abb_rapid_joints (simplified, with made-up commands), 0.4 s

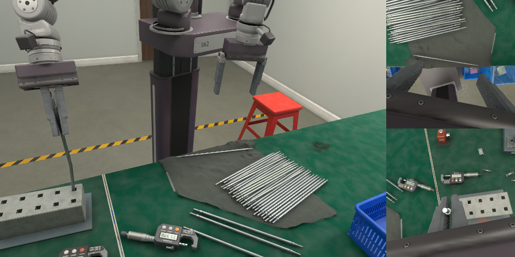R joints 80 49 93 54 36 -107, 263 -643 1021, 50 -15 -85, -30 -95 -1, 7. L joints -48 49 79 4 52 17, 356 -172 1035, -3 -5 -100, -48 -88 6, 104. Torso joints 792. Camera 803 -750 1358, -61 57 -55, 65 76 6
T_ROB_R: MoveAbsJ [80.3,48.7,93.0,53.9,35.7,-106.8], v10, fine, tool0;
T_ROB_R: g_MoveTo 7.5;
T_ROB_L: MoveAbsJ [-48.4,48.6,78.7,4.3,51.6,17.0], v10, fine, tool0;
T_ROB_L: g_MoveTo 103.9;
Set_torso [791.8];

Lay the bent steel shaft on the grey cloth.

T_ROB_R: MoveAbsJ [78.7,38.7,95.4,45.9,43.2,-95.0], v200, fine, tool0;
T_ROB_R: g_MoveTo 0.0;
T_ROB_L: MoveAbsJ [-42.3,50.0,79.1,17.1,50.0,-10.1], v150, fine, tool0;
T_ROB_L: g_MoveTo 94.0;
